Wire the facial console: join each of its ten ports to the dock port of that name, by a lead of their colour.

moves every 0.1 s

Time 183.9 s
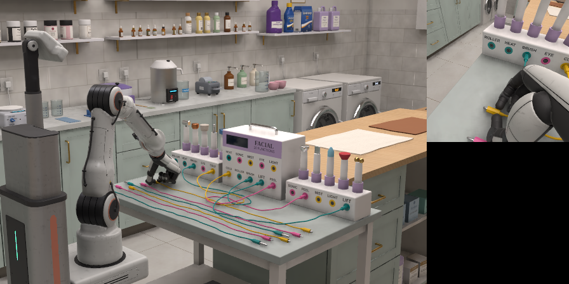C512 R438682870466590525571507570001t524549655i526583657m509562605r486557594l470555585e410570743

Rt500503500i500495500
Rt500504500i500498500
Rt500502499i500497498m500500499r500500499l501500499
Rt501505497i501494496m500500496r500500496l501500496
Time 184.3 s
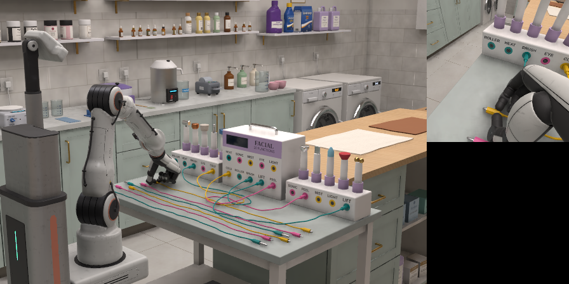C512 R438682870466590525571507570000t524551655i526580657m509562605r486557593l470555584e410570743

Rt501507496i502491495m500499495
Rt501507496m500500495r500500496l501501496
Rt501508496i502492496m500500495r500500496l501501496
Ri501492496m500500496r500500496
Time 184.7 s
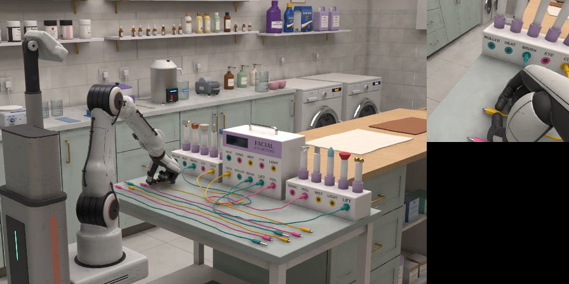C512 R438682870466590525571507570000t525552654i527578656m509562598r486557588l470556579e410570743

R501499499t501507497i501493497m500500496r500501496l500501497
Rt500504498i500496498m500500496r499501496l500501497
Rt500503499i500497499m500500496r499501496l500501497
Rm500501496r499501497l500501497
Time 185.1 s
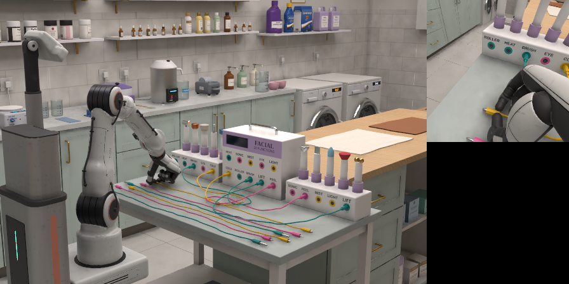C512 R438682870466590525571507570000t524552654i526579657m509562592r486558583l470558575e410570743

Rr500502498l500501498
R500495498t501504498i501496498m500501498r500502498
R501488498t501505498i501495498r500502498l500501499
R503479497501501500500m500501499r499502498
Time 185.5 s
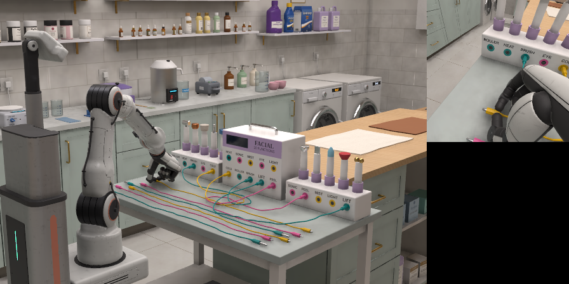C512 R439679870466590526571507570000t525552654i526578657m509563590r486560580l469559573e410570741

R505469495500503500500
R507463491500507500500
R510461487500513500500t501506498
R511463485500517500500t501507497i501494497
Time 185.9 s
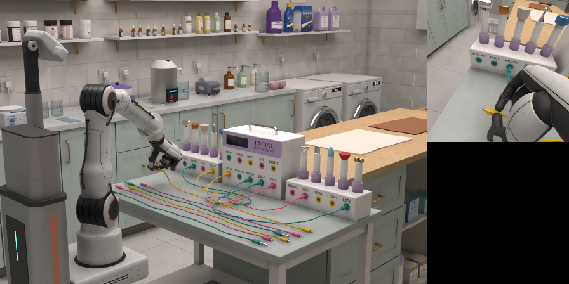C512 R442666866469590530578507562000t525552655i526578657m509564589r485561580l469560573e407569732

R513463485499519499500t501508496i501493496
R514466485499519499500t501509496i502492496
R516468484500519499500i502491496
R520470481500520499500
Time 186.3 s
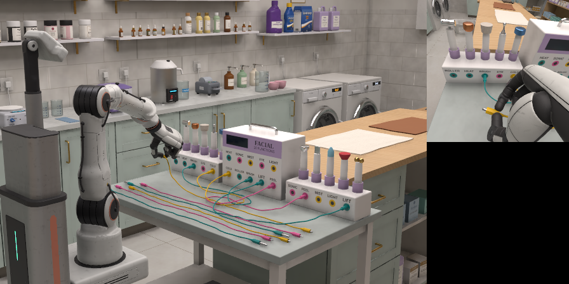C512 R450649859480590539594506533000t525552655i527578657m509564589r485561580l469560573e403568723

R524474479499520499500
R529479477499519499500
R536485475499519499500
R542491472499518499500
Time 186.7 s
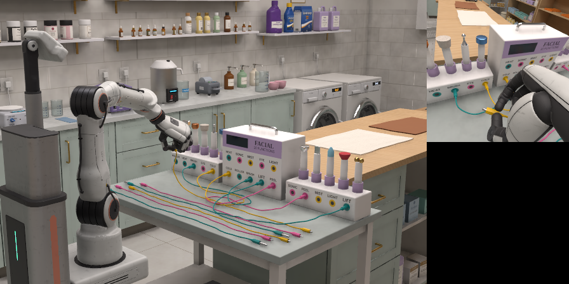C512 R464641849493590542600505505000t525552655i527578657m509564589r485561580l469560573e402568719

R545499470499517499500
R546503470499515499500
R547505470499515499500
R548505469499515499500
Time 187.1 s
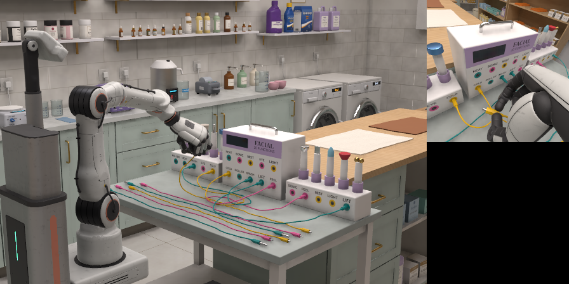C512 R482642838501590543599505485000t525552655i527578657m509564589r485561580l469560573e401568719

R546505470499515499500
R547505470499515499500
R546505471499515498500
R547505471499515498500
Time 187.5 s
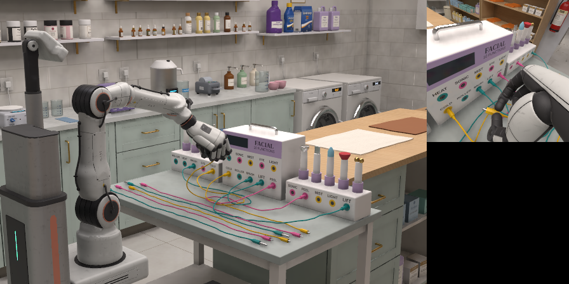C512 R504644824512591540593505462000t525552655i527578657m509564589r485561580l469560573e403568723

R547504470499515498500
R547505470499515499500
R547504471499515499500
R547505471499515498500
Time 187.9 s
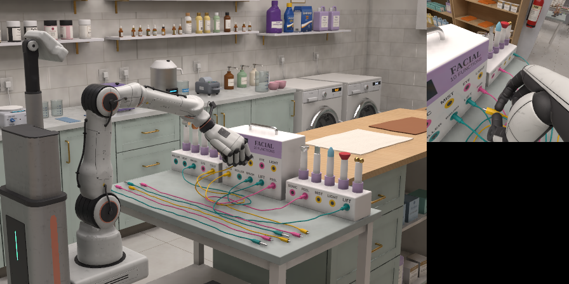C512 R525646811520591536583504444000t525552655i527578657m509564589r485561580l469560573e409569730

R546505471500515498500
R545506477500514499500
R541509489499511499500
R533511501499507499500
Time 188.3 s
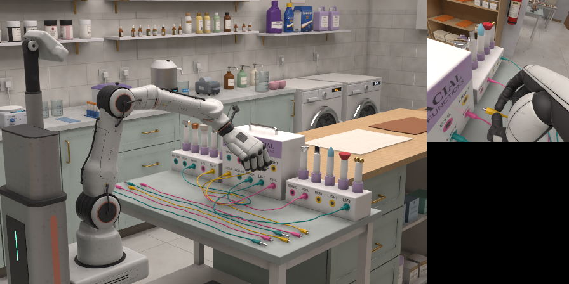C512 R544650803527591532571504430000t525552655i527578657m509564589r485561580l469560573e420571737

R522509508
R513506509
hold
Rt502508496i501493496m500500499
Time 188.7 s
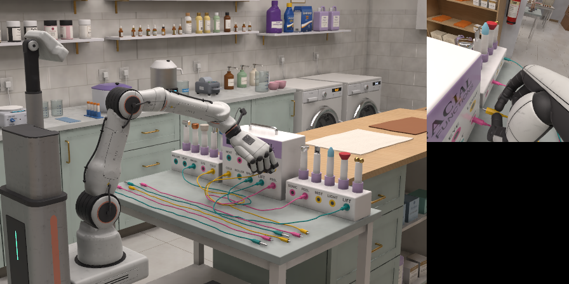C512 R549652806527591531570503429000t525552655i527578657m509564589r485561580l469560573e426573742

Rt501505497i500496497l500500499
R500499500500500499500t501504498i500497498l501500500
Rm500500501
hold
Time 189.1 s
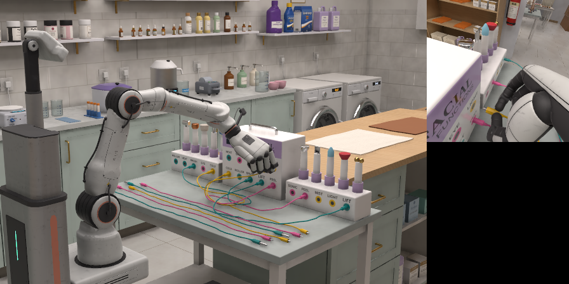C512 R549652806529591531570502429000t525552655i526578657m509564589r485561579l469560572e426573742

Rr500500501l501499501
R502499503498501502500
R504499507496501504500
R505499508t501505498i501496498r500500499
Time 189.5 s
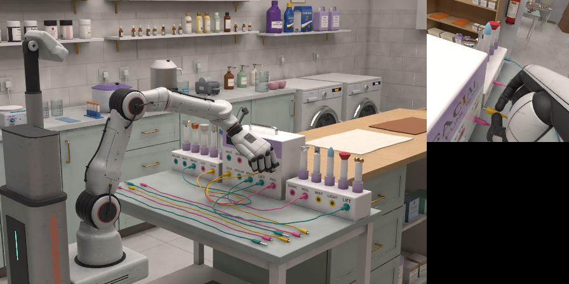C512 R550652808525593528570502428000t525552655i526578657m509564589r486561581l469559573e428574745

R505499505499500501500t501506498i501495498
R504499503t501507497i501494497l500501499
R503499503r500501499
R502499502t500504498i500496498m500500499
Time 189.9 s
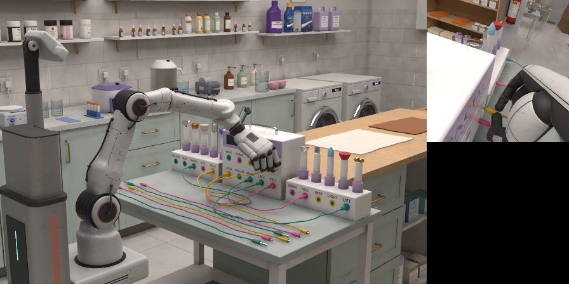C512 R552652810525593527570502428000t525552655i526578657m509564589r486561580l469560572e431576747

R503499502m500499500
R503499503i501496498l501499501
R504499503m500500501r500500501
Rt502505498i501495498
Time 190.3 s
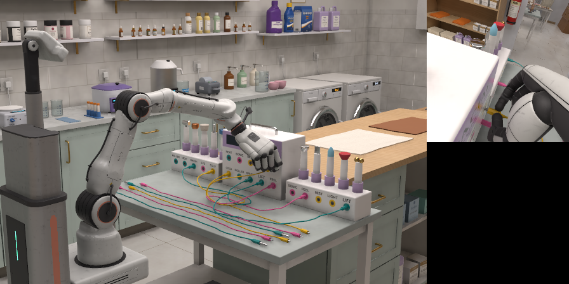C512 R553652811525593527570502428000t524552655i526578657m509564590r486561580l469559573e432577748

R501499501t502506497i501494497r499500500
Rt502507497m500500499l500500499
Rt502508496i501493496r500500499
Rt503510495i502491495l501500500
R501498501t503516492i503485492m500500501
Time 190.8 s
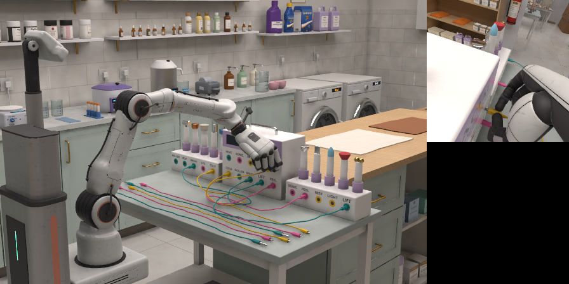C512 R553652812525593527570502428000t524552654i526578657m509564589r486561580l469559572e432577748

R502498501t504519490i504483490
R503498503i504482490
R504499504m500500499
R504499504
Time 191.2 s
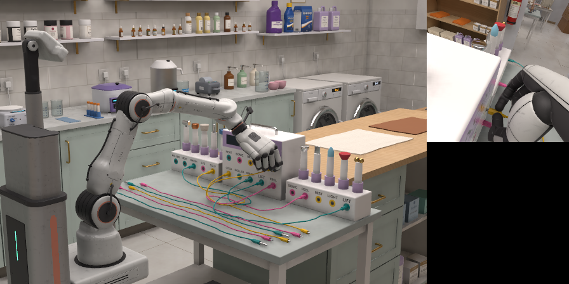C512 R554652812525593527570502428000t523552654i526578657m509564590r486561580l469559573e433577749

Rl500501500
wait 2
R502498503
R503498504
R504499505
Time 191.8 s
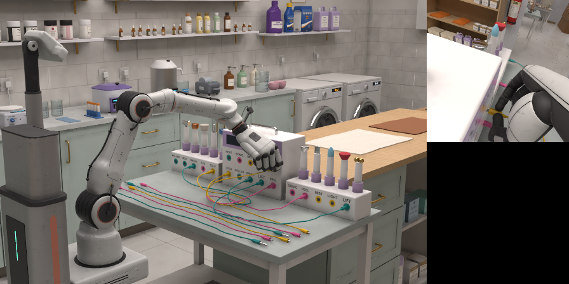C512 R554652812525593527569502428000t522552654i526578657m509564589r486561580l468560572e434577749

R505499506
R505498507
R506498507
hold
